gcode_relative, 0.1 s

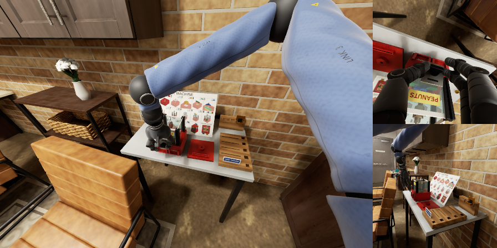R 581 155 97, 24 1 -97, -10 99 -1, 30, tips 0 -23 178, 15 32 178, -15 28 180. Base. Head 4 37. Camera 135 -4 587, 80 6 -60, 7 -100 -1

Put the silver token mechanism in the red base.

G91 G1 X4.8 Y8.0 Z-4.5 A0.0 B0.0 C0.0 S15.9
